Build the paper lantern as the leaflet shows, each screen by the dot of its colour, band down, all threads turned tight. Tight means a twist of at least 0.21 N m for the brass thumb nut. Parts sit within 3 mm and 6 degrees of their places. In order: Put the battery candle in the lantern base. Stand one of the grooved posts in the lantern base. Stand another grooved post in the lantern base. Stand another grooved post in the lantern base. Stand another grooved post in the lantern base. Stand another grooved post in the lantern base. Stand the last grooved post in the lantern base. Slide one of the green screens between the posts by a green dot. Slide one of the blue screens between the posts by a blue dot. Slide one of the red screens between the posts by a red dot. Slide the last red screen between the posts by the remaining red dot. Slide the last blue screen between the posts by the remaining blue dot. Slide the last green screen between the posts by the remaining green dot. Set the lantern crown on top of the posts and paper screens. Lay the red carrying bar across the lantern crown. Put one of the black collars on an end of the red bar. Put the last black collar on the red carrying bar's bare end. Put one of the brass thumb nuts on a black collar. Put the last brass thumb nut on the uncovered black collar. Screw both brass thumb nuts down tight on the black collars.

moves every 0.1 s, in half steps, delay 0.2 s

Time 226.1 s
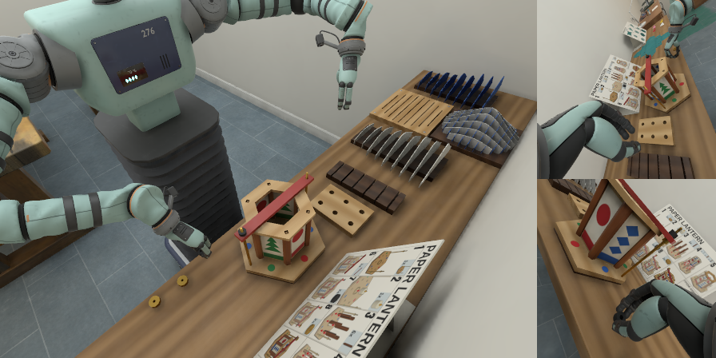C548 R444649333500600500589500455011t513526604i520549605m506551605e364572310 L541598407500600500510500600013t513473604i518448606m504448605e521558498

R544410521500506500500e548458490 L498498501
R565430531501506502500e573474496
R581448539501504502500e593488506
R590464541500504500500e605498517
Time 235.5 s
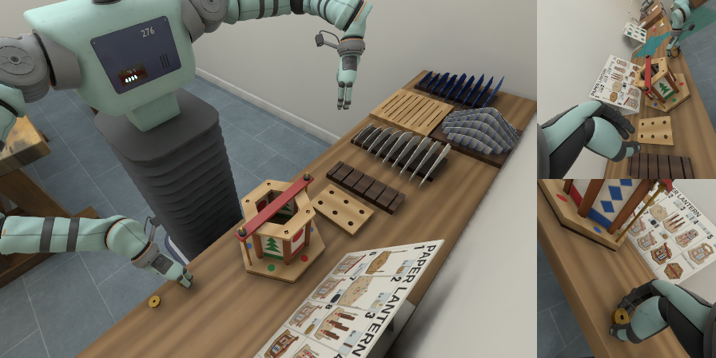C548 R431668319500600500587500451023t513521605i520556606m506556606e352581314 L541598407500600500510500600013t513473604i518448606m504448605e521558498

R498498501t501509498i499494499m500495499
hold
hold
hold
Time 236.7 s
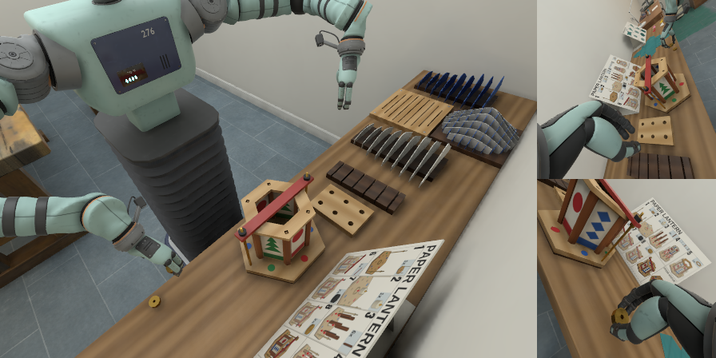C548 R431641320500600500589499454021t513522605i520555606m506555605e348562310 L541598407500600500510500600013t513473604i518448606m504448605e521558498

R557426531500494500500e550468486
R573446542500494500500
R584464546500494500500
R586476549500494500500
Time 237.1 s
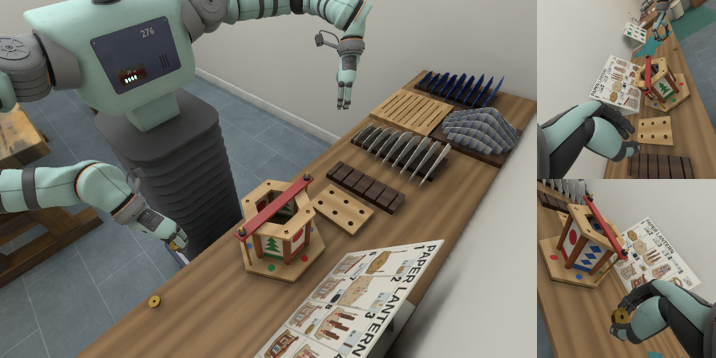C548 R443625326500600500591500458021t513522605i520555606m506555605e358555308 L541598407500600500510500600013t513473604i518448606m504448605e521558498

R586480549502494499500
R586480549500494497500
R586480549499494498500e602504517
R586480549e598498522
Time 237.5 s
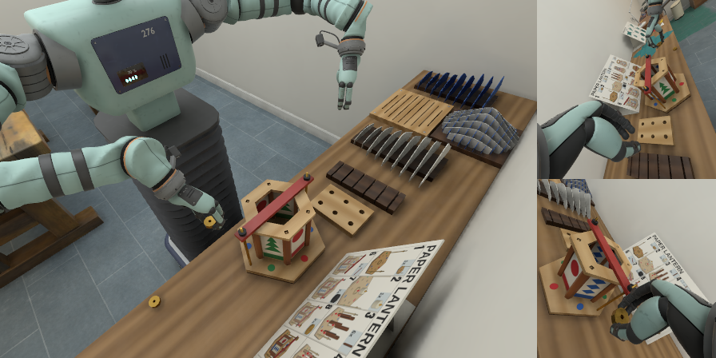C548 R463621337500600500593500462021t513522605i520555606m506555605e379557308 L542598407500600500510500600013t513473604i518448606m504448605e521558498

R586482549500496500500e593500529
R586482549502494499500e587500534
R585480548500494497500
R585480548500494497500
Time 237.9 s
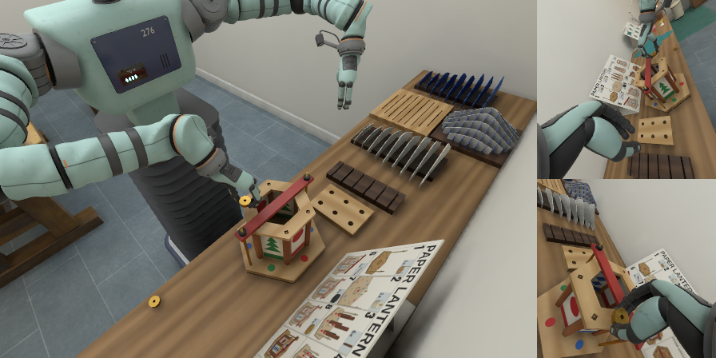C548 R482618347499600500594501466021t513522605i520555606m506555605e400557314 L542598407500600500510500600013t513473604i518448606m504448605e521558498

R585480548500494497500
R585480548499494498500
R584480546499496498500
R580484544500496497500
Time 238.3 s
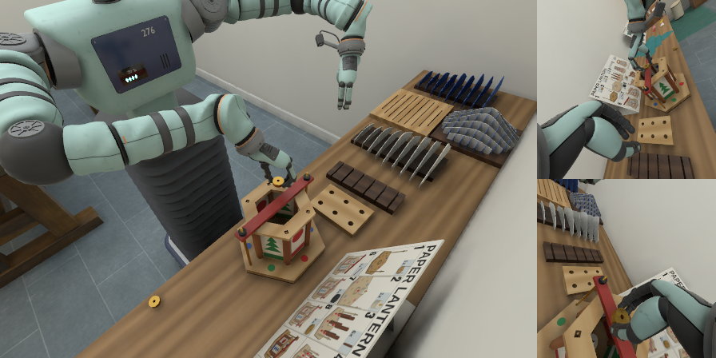C548 R500615357499600500595501470021t513522605i520555606m506555605e413557322 L542598407500600500510500600013t513473604i518448606m504448605e521558498

R557504531500496497500
R529522515
R510518503
R499504498
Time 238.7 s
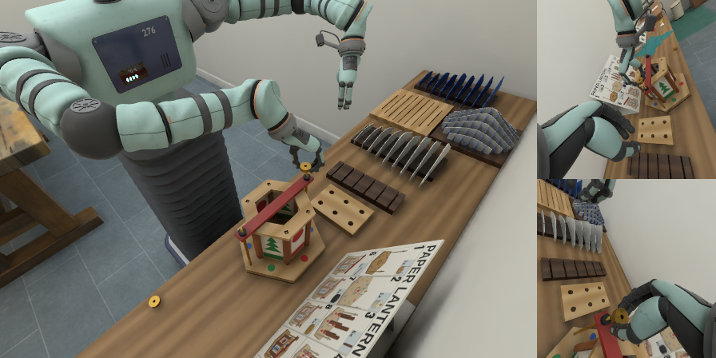C548 R515615365499600500596501472021t513522605i520555606m506555605e428559336 L542598407500600500510500600013t513473604i518448606m504448605e521558498

hold
hold
R496498501499500498500
R494500502
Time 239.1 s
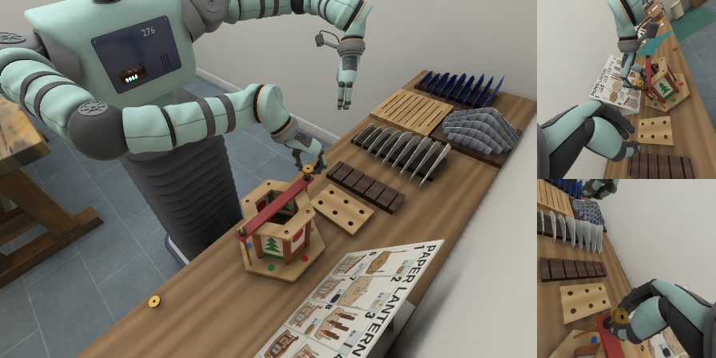C548 R516616365500600500596500472021t513522605i520555606m506555605e428560337 L541598407500600500510500600013t513473604i518448606m504448605e521558498

R494500502500500497500
R496502501
R497506500
R497508500
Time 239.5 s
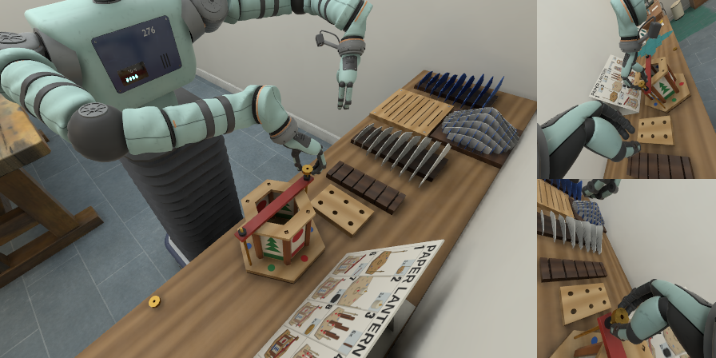C548 R515617366501600500596499472021t513522605i520555606m506555605e428560336 L542598407500600500510500600013t513473604i518448606m504448605e521558498

R496504501
hold
hold
hold
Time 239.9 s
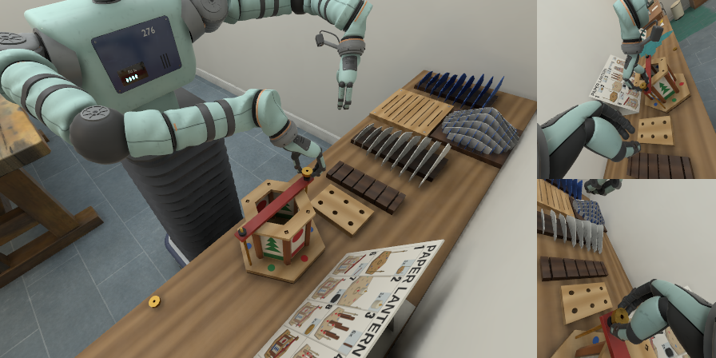C548 R515619366501600500596499472021t513522605i520555606m506555605e427561336 L542598407500600500510500600013t513473604i518448606m504448605e521558498

R497500500498500501500
R497504500t501507499i500496499m500497499
R497502500t500502500i500499500m500499500
Rt500499500i500501500m500501500
Rt500499500
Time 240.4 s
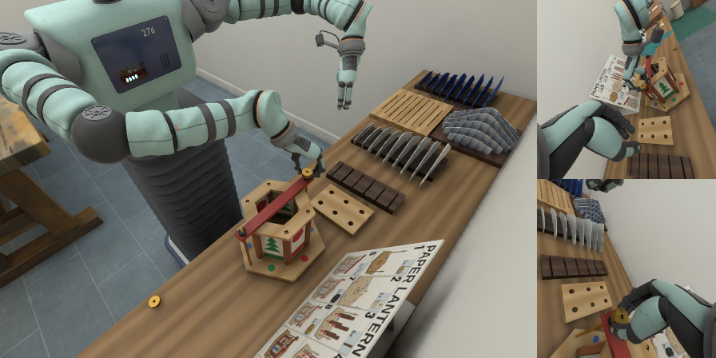C548 R515620366500600499596499472023t513520605i520556606m506556606e428562337 L542598407500600500510500600013t513473604i518448606m504448605e521558498

Rt500498500i500502500m500502500
R497498500t500498500i500503500m500503500
Rt500495500i500507500m500506500
Rt500495500i500507500m500507500
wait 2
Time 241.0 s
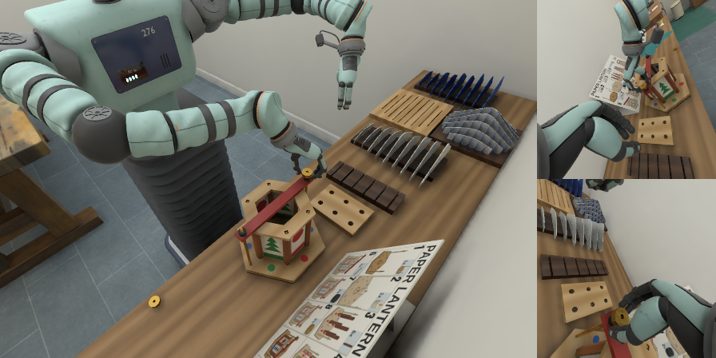C548 R515620365500600499596499472033t513516605i520562606m506562606e428562337 L542598407500600500510500600013t513473604i518448606m504448605e521558498

hold
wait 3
R496470501
R490446497t500499500m500501500e499464488
R464448480500502500500i500501500
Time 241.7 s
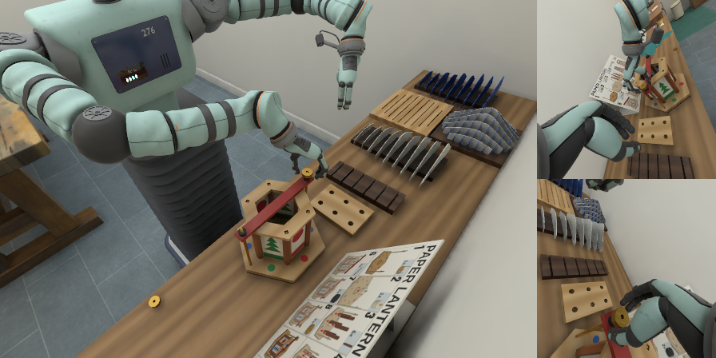C548 R515620366500600499596499472038t513514605i520565606m506565606e428562337 L542598407500600500510500600013t513473604i518448606m504448605e521558498

R436462464
R418482453501502502500
R407504448501502502500
R404516445501502502500
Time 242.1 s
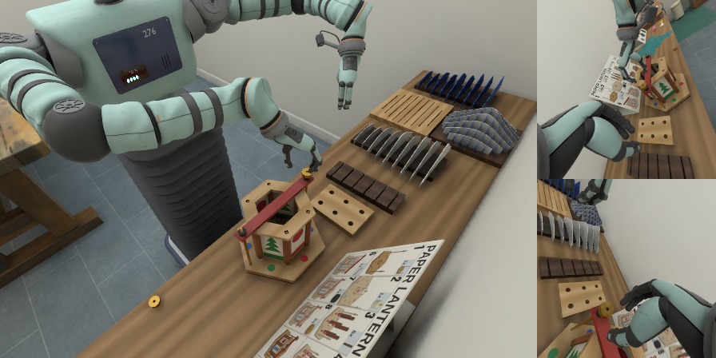C548 R507610360501600499596499471039t512514605i520565606m506565606e419554326 L542598407500600500510500600013t513473604i518448606m504448605e521558498

R404518445501502502500
R405516447
R405516447501502502500e408498460
R405516447e406494467
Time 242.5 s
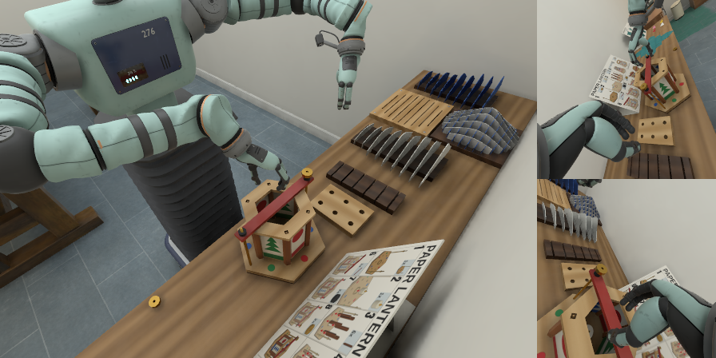C548 R487613348501600500595499470039t512514605i520565606m506566606e400556314 L541598407500600500510500600013t513473604i518448606m504448605e521558498

R405516447500502503500
R405518447500504503500
R405518447
R405516447500502500500
